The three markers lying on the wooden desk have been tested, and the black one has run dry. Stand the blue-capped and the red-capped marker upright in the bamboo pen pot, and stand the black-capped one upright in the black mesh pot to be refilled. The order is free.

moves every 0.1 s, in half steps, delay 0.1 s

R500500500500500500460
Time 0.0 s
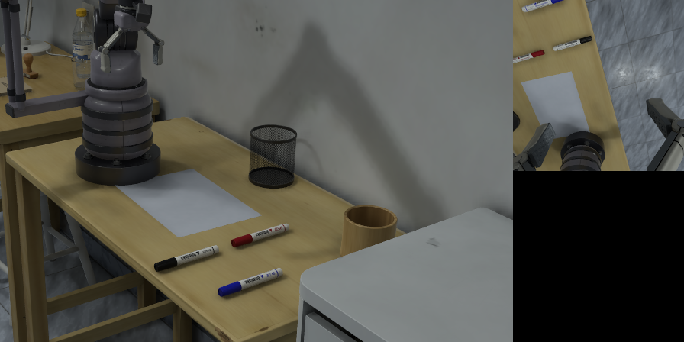C524 R449612614500600500420500440092

R502510499502494499460
R504526495502484499460
R507552487502468496460
R513580480502452493461
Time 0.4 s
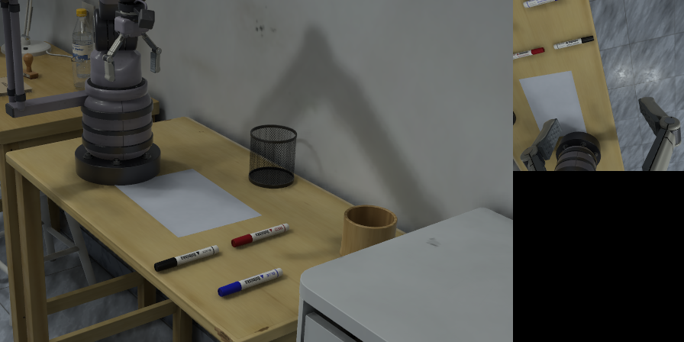C524 R449616614500600501425501434077

R516598478504440492500
R517606479503434490500
R517608479503432490500
R515608481500432490500
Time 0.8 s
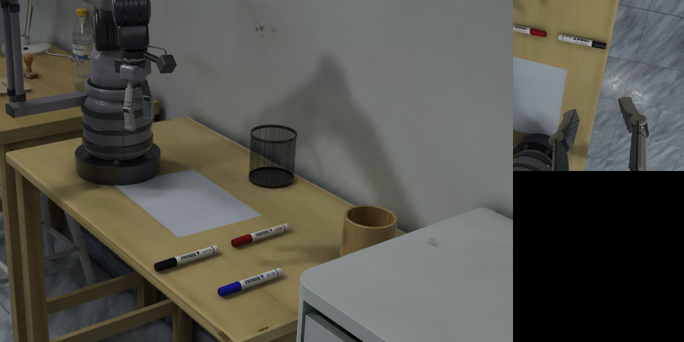C524 R452636609506600505460507409042

R515608481498432491500
R515608483497434490500
R516608485497434490500
R515610486497432490500
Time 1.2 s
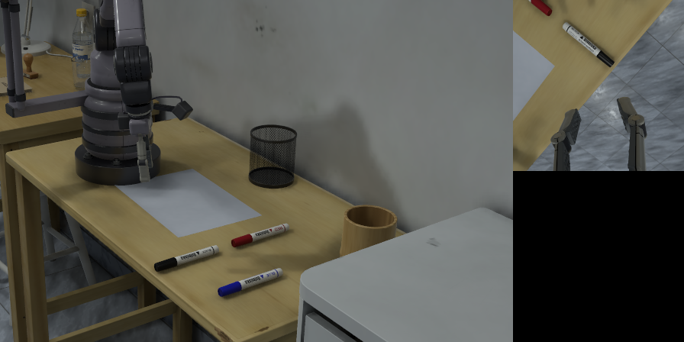C524 R456659606510599508507508401042

R514606489496434488500
R513600490494438489500
R510580493494450492500
R508556494495466494500
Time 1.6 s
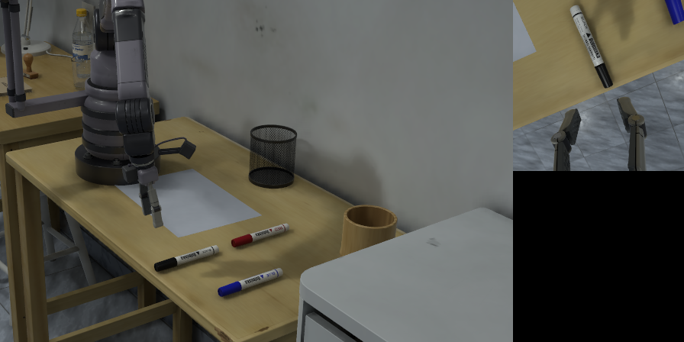C524 R458680603513599511551503414042

R505530496496482495500
R502512499499492498500
hold
hold
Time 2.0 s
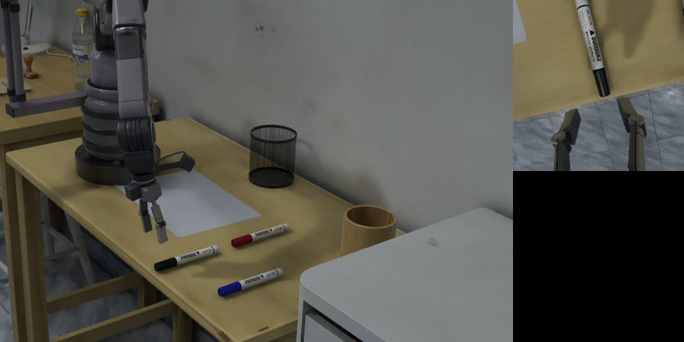C524 R459686603514598511561500421042

R500502500
R505510496
R510524493
R509546496
R506562498
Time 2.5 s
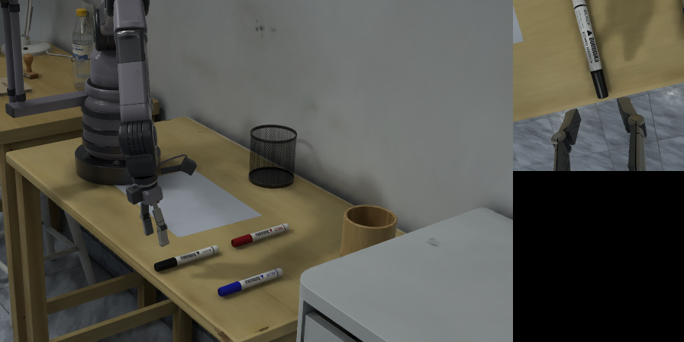C524 R460687602514598511561500421042

R504564502
R504552502
R503536500
R500522500
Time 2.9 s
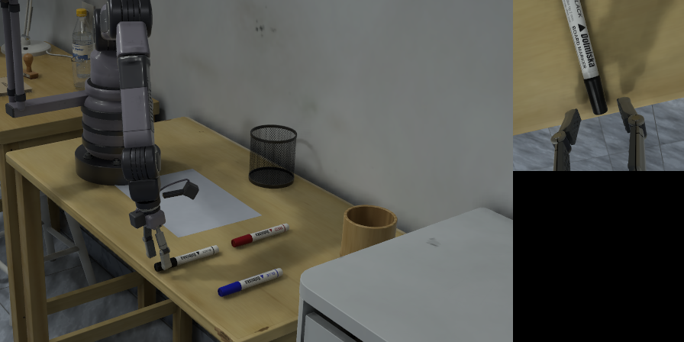C524 R461700602514598511561500421042

R500510500
hold
hold
hold
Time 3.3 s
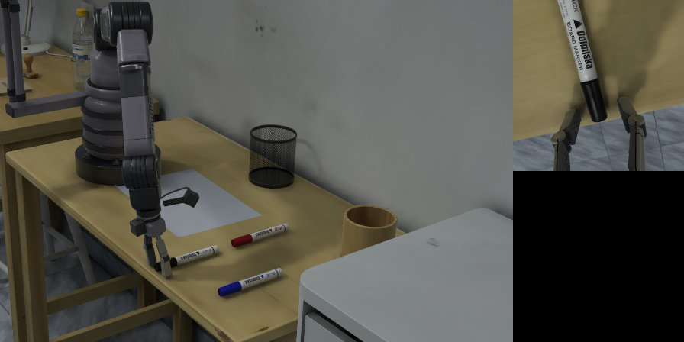C524 R461703602514598511561500421042

R500500500500502500460
R500500500500502500460
R500500500500500500460
R500500500500500500462
hold
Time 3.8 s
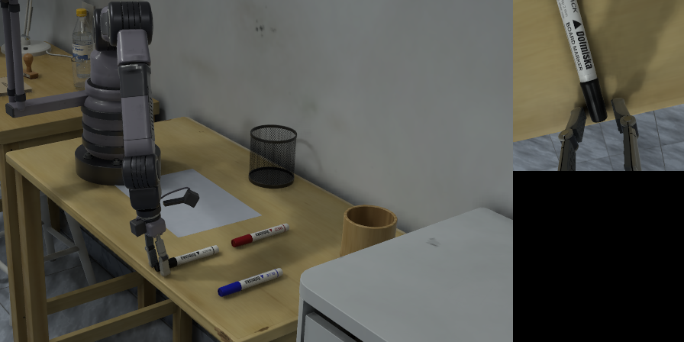C524 R461703602514598510561500420026

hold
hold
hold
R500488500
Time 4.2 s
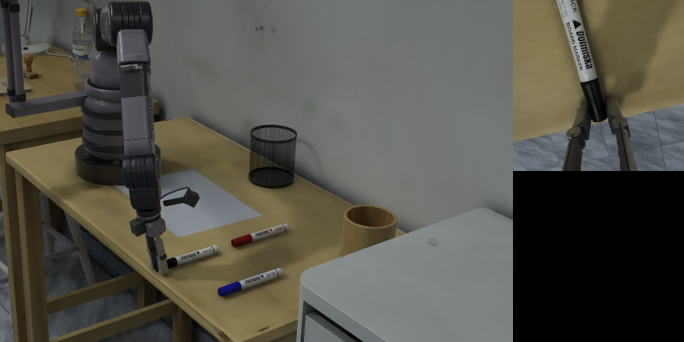C524 R461703602514598510560500420018

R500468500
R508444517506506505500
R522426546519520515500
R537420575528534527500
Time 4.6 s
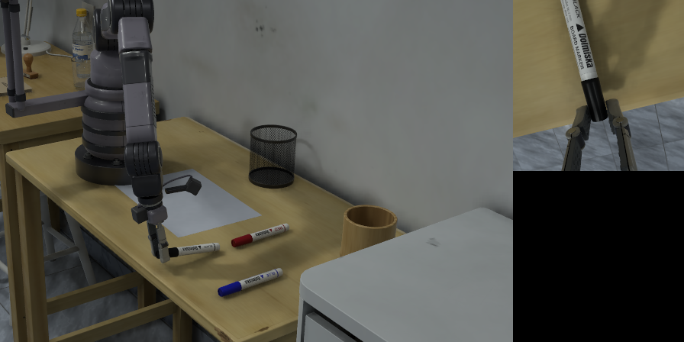C524 R462697603513598512559502419019

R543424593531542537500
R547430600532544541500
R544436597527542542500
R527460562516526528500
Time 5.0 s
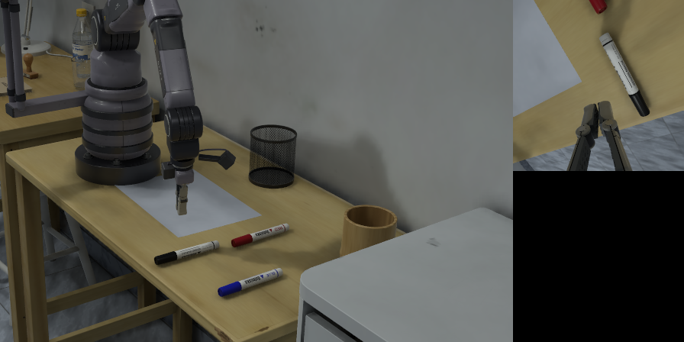C524 R471680623494594533527533410000

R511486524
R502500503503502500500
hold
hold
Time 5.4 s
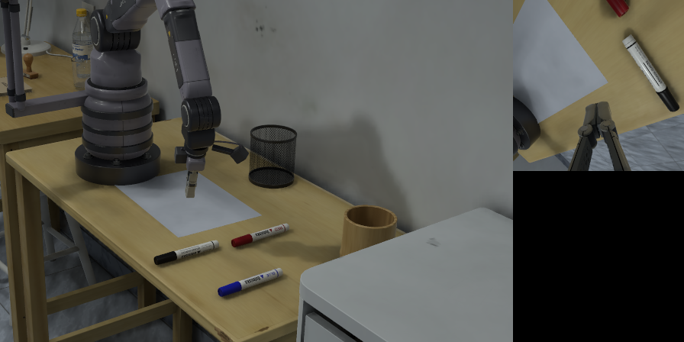C524 R474676628489592538517540410000

R491506489495494494540
R482512473492486486540
R468522452483474475540
R456532433476466465540
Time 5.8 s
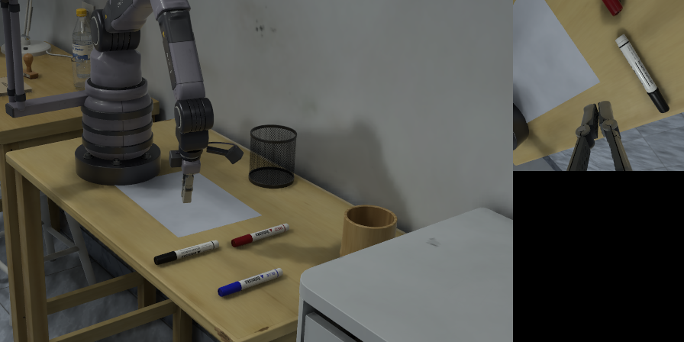C524 R472678625493594534525535410006

R450536428471462462500
R451534432470464467500
R463526448475474477500
R476518465482482486500
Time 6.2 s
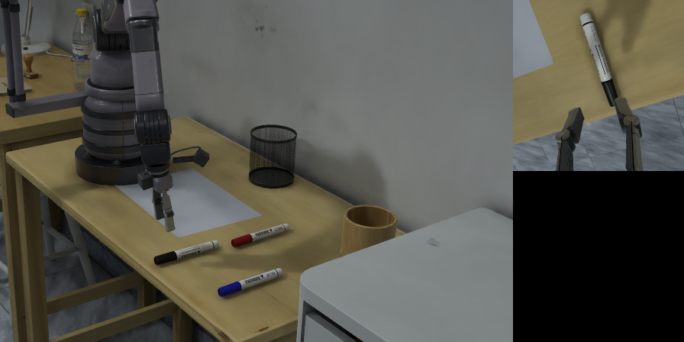C524 R462685611510598515553508415040

R489508483490490493500
hold
R500500500
hold
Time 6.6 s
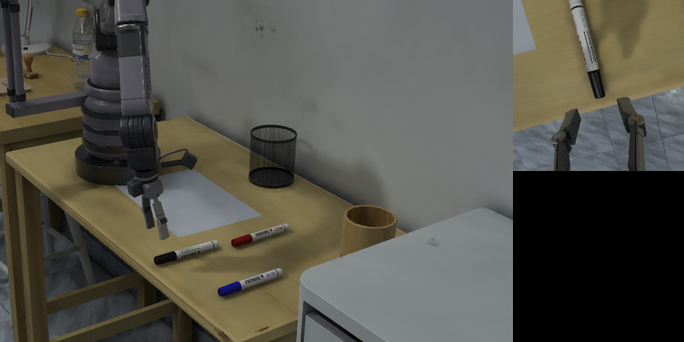C524 R459686608514599510558500419042

R500502500
R501514502
R501528502
R504546502
R504558502
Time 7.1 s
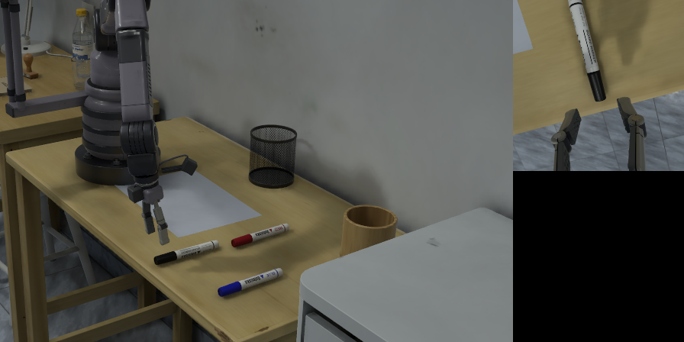C524 R460690608514599510558500419042

R502558503
R501548502
R503534500
R503520500
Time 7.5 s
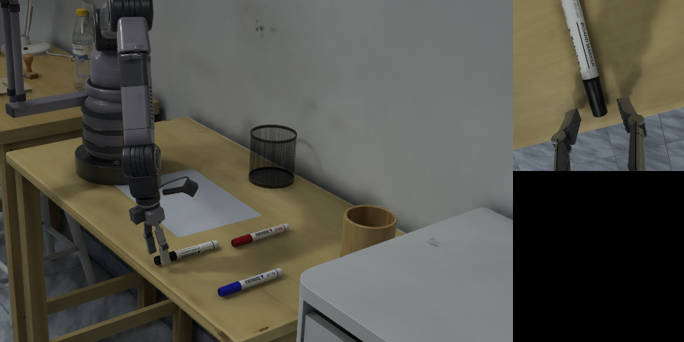C524 R460701608514599510558500419042

R500510500
hold
hold
hold
R500498500502502499460
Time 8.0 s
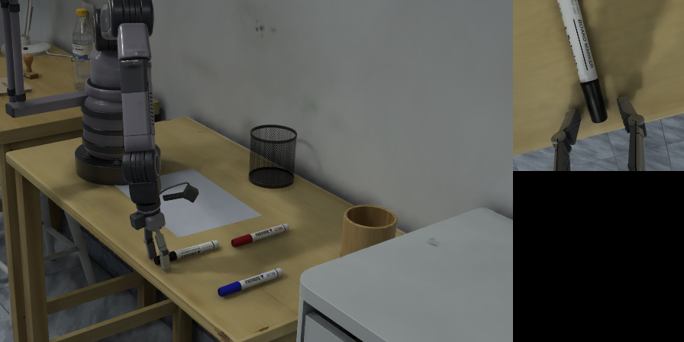C524 R460703608514599510558500419042

R500500500502502499460
R500500500500500500460
R500500500500498500464
hold
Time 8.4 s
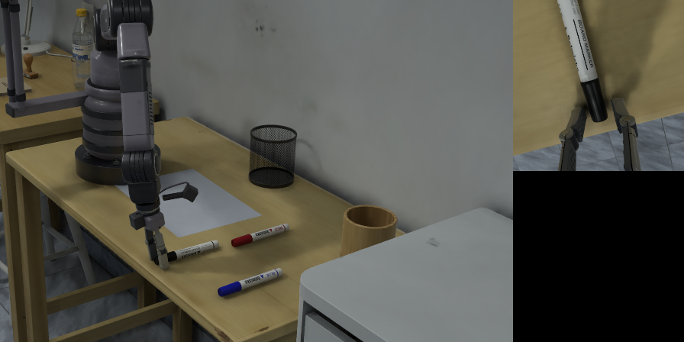C524 R460703609514598510558500418025

R500502500500500500500
hold
hold
R501490502
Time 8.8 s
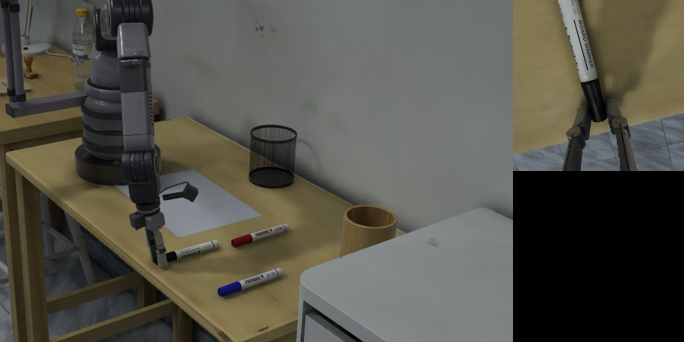C524 R460703608514598510558500418018

R501470502
R508446514506508505500
R522426541518522514500
R535420569528534524500
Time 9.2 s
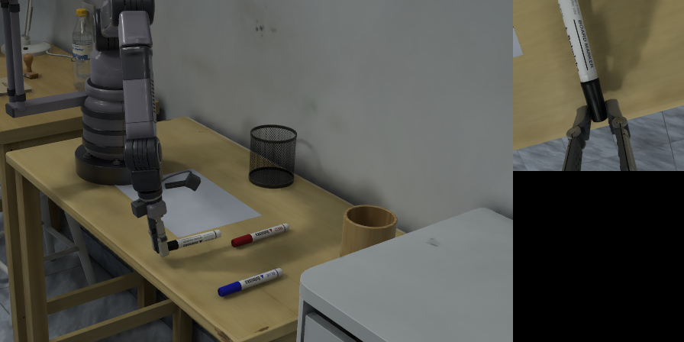C524 R462695611512598513554504416018

R541424587533540533500
R546430596532544538500
R549432601532544541500
R551434602528544544500
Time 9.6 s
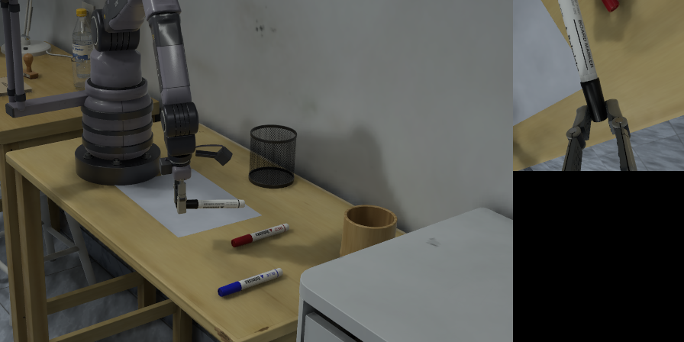C524 R471680628496595532524532408018

R551434602526542543500
R551434602526542543500
R552436601525542546500
R553436603525542546500
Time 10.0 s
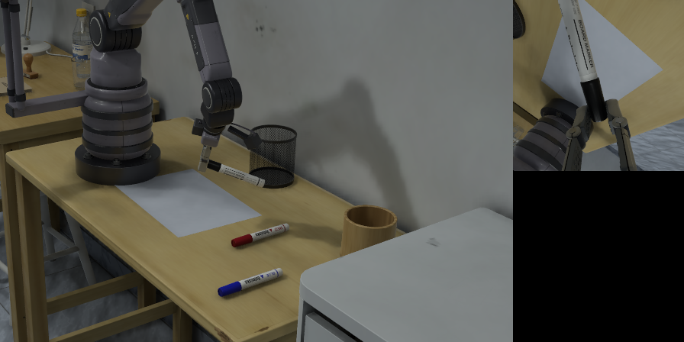C524 R480668647483585550489549413018

R553436603524542547500
R553436603525542549500
R553436603525540549500
R556438603525540549500
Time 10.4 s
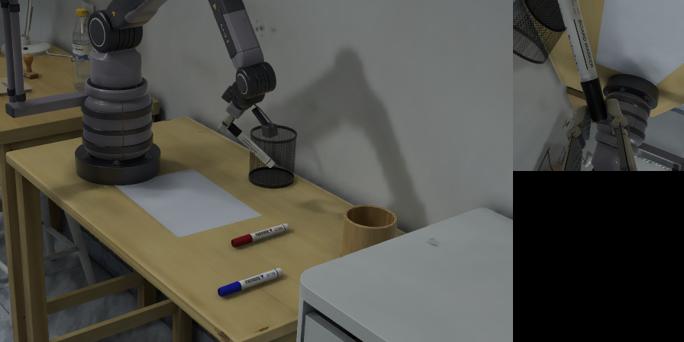C524 R492653670473564572443550434018

R559440603525540549500
R560446605526540551500
R560454605527538552500
R561466602527536552500
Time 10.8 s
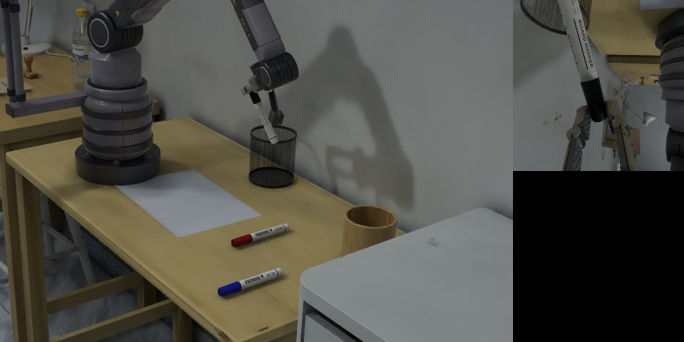C524 R505641691476541588414533461018

R559480596524534552500
R548494579518528544500
R535504556513520530500
R522508531507514520500
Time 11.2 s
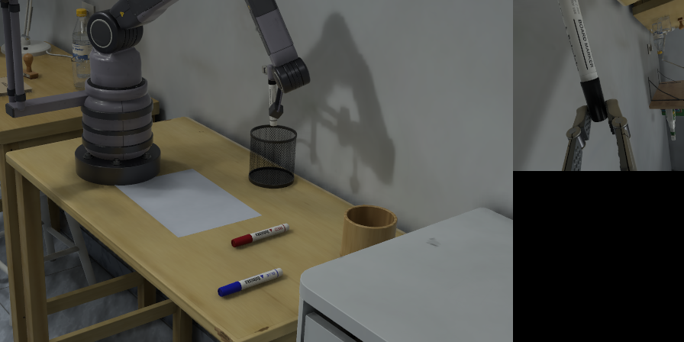C524 R515637709485520597401505484018

hold
hold
R500500500
hold
R500510500500500500507
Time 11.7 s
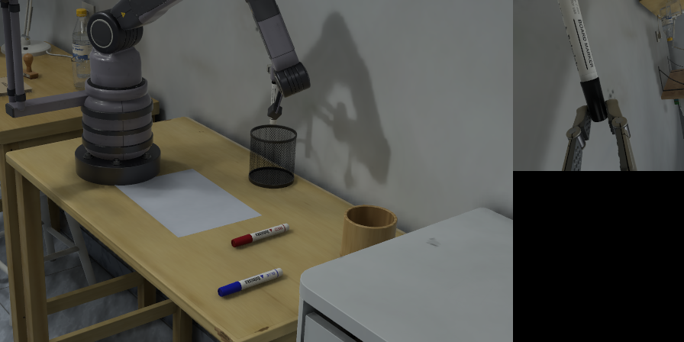C524 R517638712488517598401500488018

R498528501
R500558503
R500590503
R500608500
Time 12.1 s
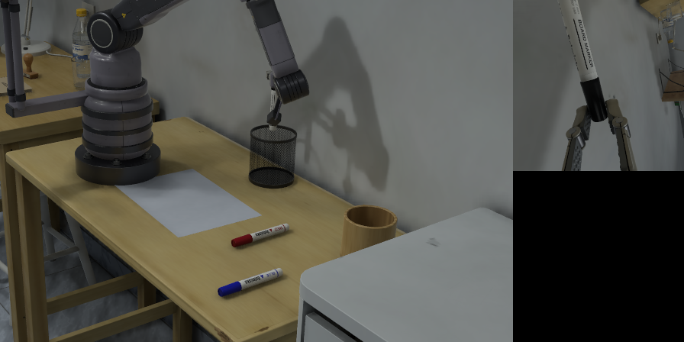C524 R517644712489517598401500488018

R500606500
R500592500
R500574500
R500554500
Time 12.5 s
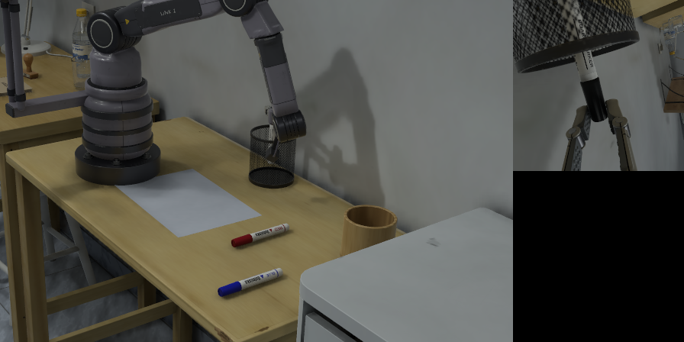C524 R517665712488517598401500488018

R500536500
R500520500
R500508500
hold
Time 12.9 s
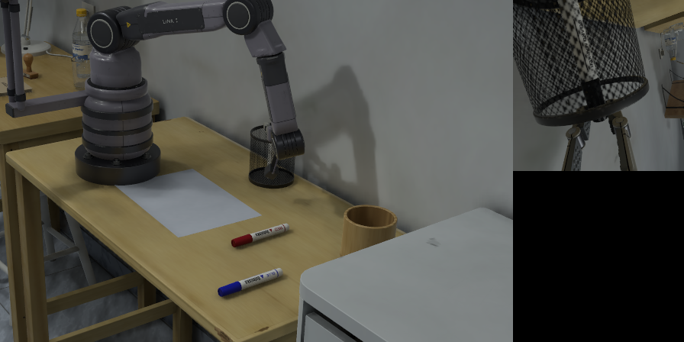C524 R517673712488517598401500488019

hold
R500502500499500498524
hold
R500502500
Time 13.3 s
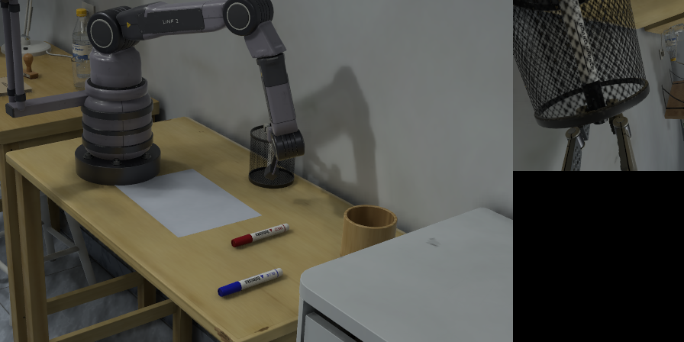C524 R517673712488517598401500488021

hold
hold
hold
R500494490
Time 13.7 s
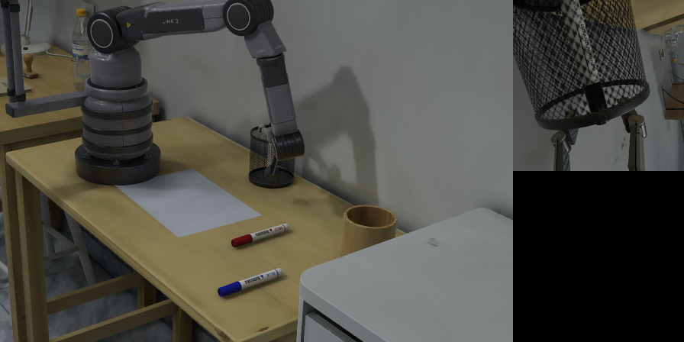C524 R517674712489517598401500488042

R502484473
R503474445495506504500
R499470413486518505500
R488482389477530510500
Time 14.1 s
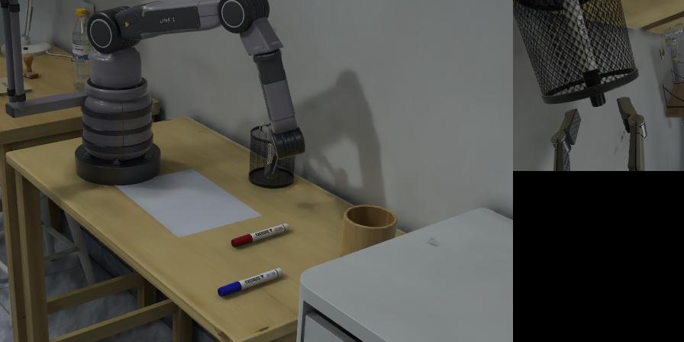C524 R517670704491520598400499491042

R475504378470540513500
R467522374464546515500
R462530375464546515500
R462534378464546515500
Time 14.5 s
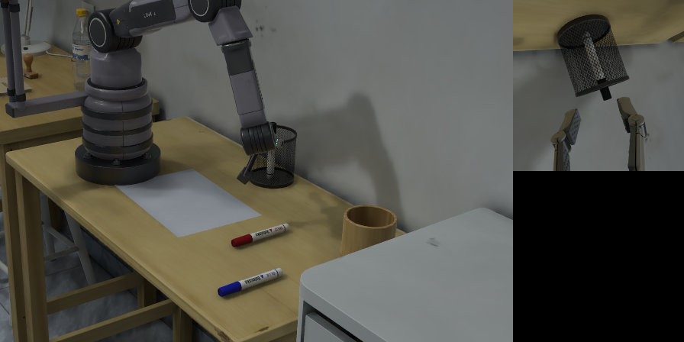C524 R512671679516541590403491522042

R460536379464546515500
R459536378463546514500
R458536379464546515500
R460534382465546514500
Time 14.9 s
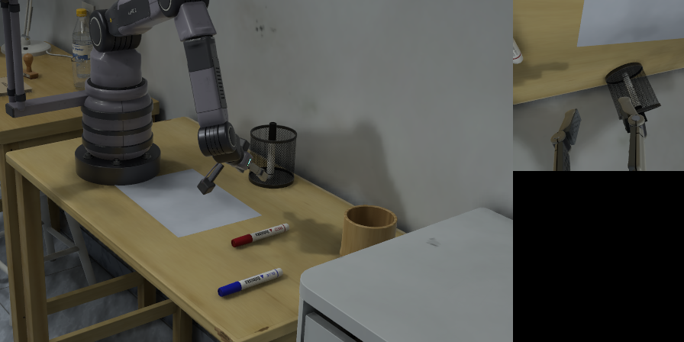C524 R504678657535562571414490550042

R461532386465544514500
R467526404471536512500
R476518433479524509500
R488512461488514504500
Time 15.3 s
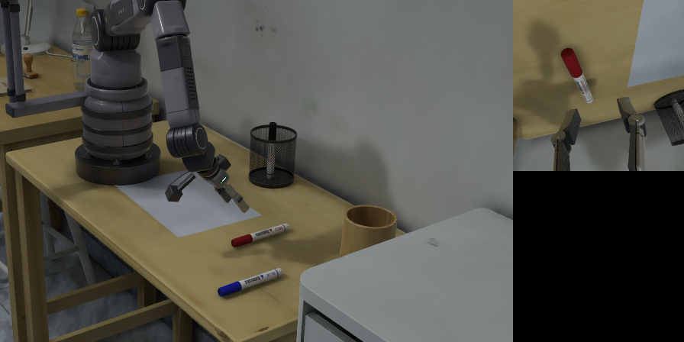C524 R495685633545580540436498577042

hold
hold
hold
hold
hold
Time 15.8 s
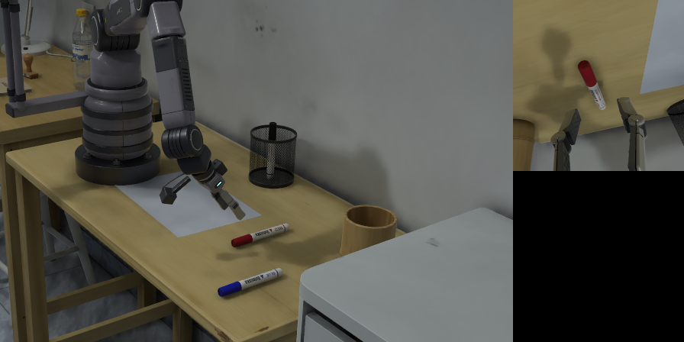C524 R494686629546582535439500579042

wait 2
R509508498
R519520498
R521544501
R518562504
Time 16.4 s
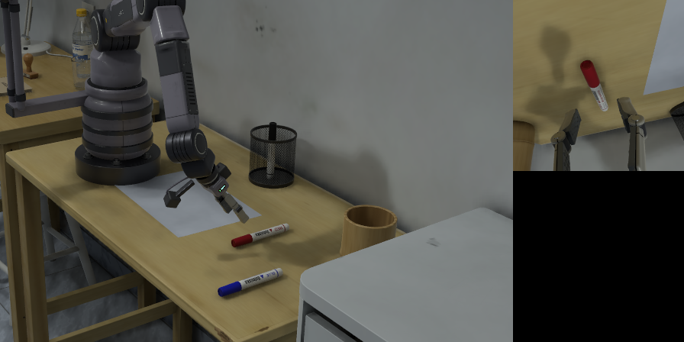C524 R496689629546582535439500579042

R512562506
R509552506
R506536505
R504522502
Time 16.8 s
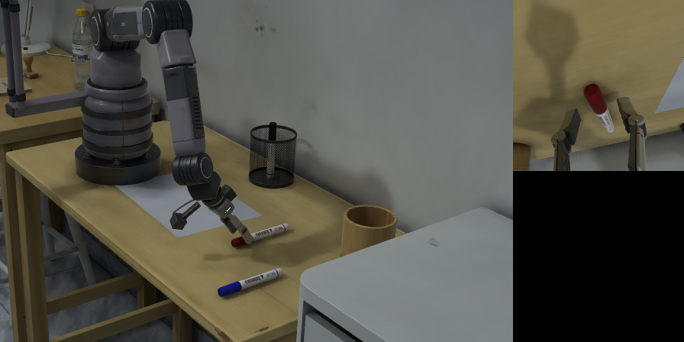C524 R499701630545582535439500579042

R501510502
hold
hold
hold
hold
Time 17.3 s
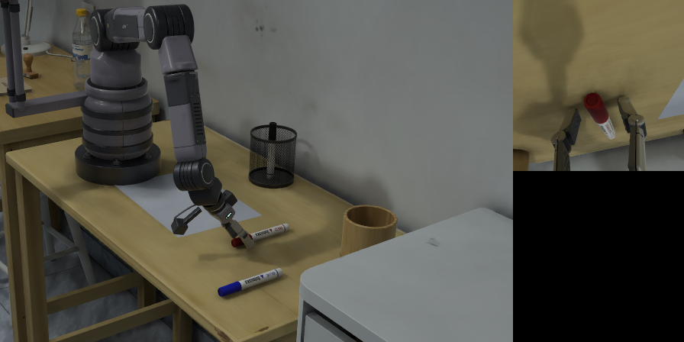C524 R499703631546582535439500579042

hold
R499500498
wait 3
R500500500500500500460
R500500500500500500460
R500500500500500500460
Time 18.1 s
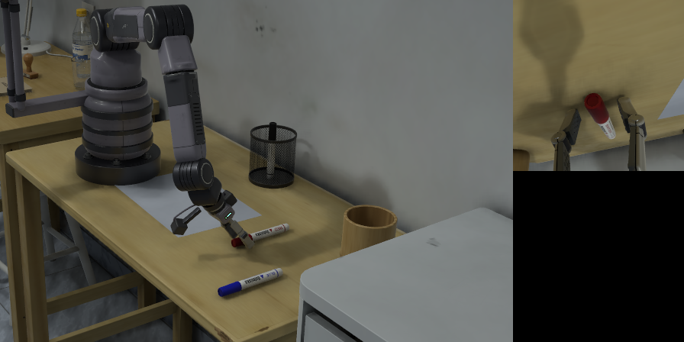C524 R499703631546582535439500579041

hold
hold
hold
hold
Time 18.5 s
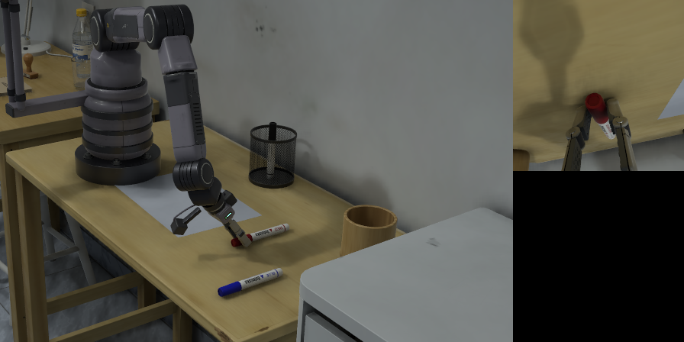C524 R499703631546582535439500579019

hold
R500488500
R500468500
R511438494491492504500
